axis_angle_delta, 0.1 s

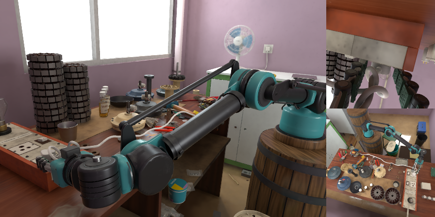R 1173 114 834, 50 -84 -22, 86 51 -1, 46. Camera 1030 716 1152, -24 -92 -30, -97 24 4

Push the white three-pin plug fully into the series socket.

position: -1.8 2.9 0.5; rotation: 0.50 0.24 0.83 1.8
